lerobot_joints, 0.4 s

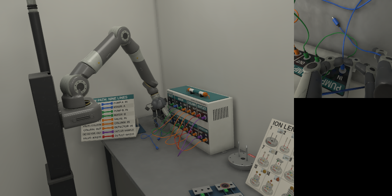R joints -18 50 5 102 -56 38 -43, 613 119 79, 19 -28 -94, -6 95 -30, 0, tips 0 -11 159, 30 95 176, 0 9 162, -30 83 182. Torso joints 960. Base. Camera -117 -1414 689, 36 90 -25, 91 -39 -11
{"j1.pos": -17.8, "j2.pos": 49.7, "j3.pos": 4.9, "j4.pos": 102.2, "j5.pos": -56.2, "j6.pos": 37.8, "j7.pos": -43.4, "grip.pos": 0, "thumb_x.pos": 0.0, "thumb_y.pos": -10.8, "thumb_z.pos": 159.5, "index_x.pos": 30.3, "index_y.pos": 95.2, "index_z.pos": 175.8, "middle_x.pos": 0.0, "middle_y.pos": 9.2, "middle_z.pos": 161.9, "ring_x.pos": -30.3, "ring_y.pos": 82.7, "ring_z.pos": 181.6, "t1.pos": 960.3, "forward.pos": 0.0, "left.pos": 0.0, "turn_left.pos": 0.0}

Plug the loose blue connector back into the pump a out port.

{"j1.pos": -20.9, "j2.pos": 51.0, "j3.pos": 4.0, "j4.pos": 100.4, "j5.pos": -57.8, "j6.pos": 40.0, "j7.pos": -43.0, "grip.pos": 0, "thumb_x.pos": 0.0, "thumb_y.pos": -2.1, "thumb_z.pos": 153.1, "index_x.pos": 30.3, "index_y.pos": 95.8, "index_z.pos": 176.0, "middle_x.pos": 0.0, "middle_y.pos": -4.5, "middle_z.pos": 152.7, "ring_x.pos": -30.3, "ring_y.pos": 94.7, "ring_z.pos": 176.3, "t1.pos": 960.1, "forward.pos": 0.0, "left.pos": 0.0, "turn_left.pos": 0.0}
